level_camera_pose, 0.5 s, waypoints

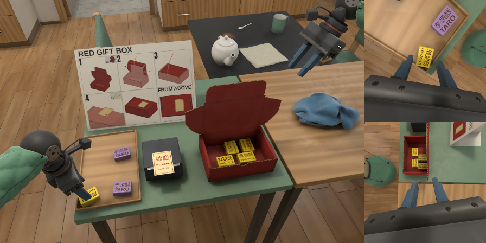R 327 465 680, -50 86 -14, -37 -6 93, 34. L -301 694 431, 18 98 10, 52 0 -85, 55. Base. Camera 1566, -1 71 71, 100 2 0
R582616420450586486463494593034 L425673358518598510552500415055 B500500500

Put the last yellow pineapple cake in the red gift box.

L425684358518598511552500415055
